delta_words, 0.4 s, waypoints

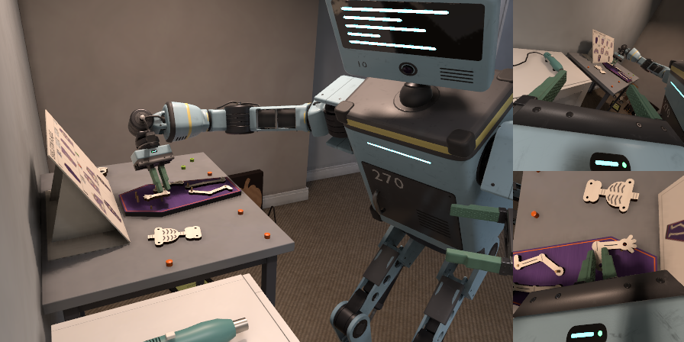R -263 531 1131, 37 79 -49, -79 -1 -62, 12. L 336 356 608, -90 7 42, 40 -19 90, 110. Base. Camera 598, 1 39 92, 100 -2 0

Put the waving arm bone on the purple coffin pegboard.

R left 1 down 12 away 2 cw 1 close 12 L right 0 B500500500
